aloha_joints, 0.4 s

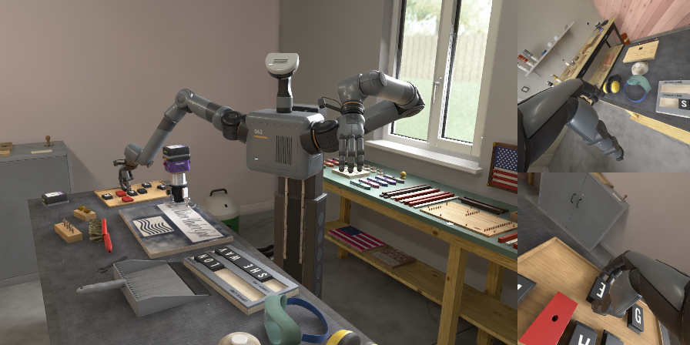R joints 62 117 -128 89 65 -38 123, 169 -822 24, -2 -2 -100, -39 -92 3, 43, tips 17 17 123, 26 76 125, 6 76 124, -13 41 64. L joints 69 133 -52 115 -77 70 -145, 427 413 375, 0 0 -100, -90 -43 -1, 96, tips 17 13 122, 29 -106 123, 6 -107 125, -18 -107 121. Torso joints 720. Base. Camera 1567 860 674, -81 -52 -27, -54 84 1
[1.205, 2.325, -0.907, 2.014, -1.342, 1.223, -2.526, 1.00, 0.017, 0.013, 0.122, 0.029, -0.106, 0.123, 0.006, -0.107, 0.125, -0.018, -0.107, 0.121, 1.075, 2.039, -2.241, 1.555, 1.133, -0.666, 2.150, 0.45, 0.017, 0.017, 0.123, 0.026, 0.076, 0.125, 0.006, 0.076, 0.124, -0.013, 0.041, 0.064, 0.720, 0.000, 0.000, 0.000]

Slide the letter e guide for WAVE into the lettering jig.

[1.206, 2.329, -0.911, 2.015, -1.340, 1.219, -2.528, 1.00, 0.017, 0.013, 0.122, 0.029, -0.106, 0.123, 0.006, -0.107, 0.125, -0.018, -0.107, 0.121, 1.087, 2.184, -2.101, 1.642, 1.133, -0.759, 1.982, 0.29, 0.018, 0.029, 0.122, 0.025, 0.068, 0.124, 0.006, 0.068, 0.123, -0.013, 0.041, 0.059, 0.720, 0.000, 0.000, 0.000]
